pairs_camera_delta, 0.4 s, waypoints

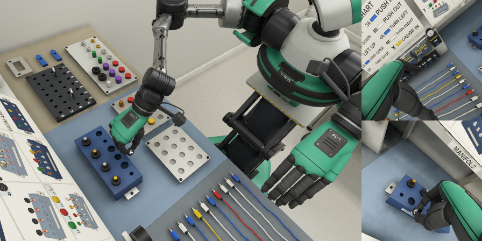R -144 80 704, -12 57 81, -74 49 -46, 1, tips 15 35 124, 16 57 125, 6 44 66, -10 42 58, -22 41 53. L 209 103 497, -13 58 80, 74 -48 47, 96, tips 15 12 123, 21 -106 124, 4 -106 125, -13 -107 122, -28 -104 102. Base. Camera 727, 13 -58 -80

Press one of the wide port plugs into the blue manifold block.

R: position x=-15 y=+30 z=-10 rotation rx=-0.7 ry=-0.4 rz=+0.3 grip=-1 thumb thumb_x=+1 thumb_y=+7 thumb_z=-2 index index_x=+1 index_y=-7 index_z=-2 middle middle_x=+0 middle_y=+0 middle_z=+0 ring ring_x=+0 ring_y=+0 ring_z=+0 little little_x=+1 little_y=-1 little_z=+0 | L: position x=+0 y=-1 z=+0 rotation rx=+0.1 ry=-0.1 rz=+0.1 | base forward=+0 left=+0 turn_left=+0.0
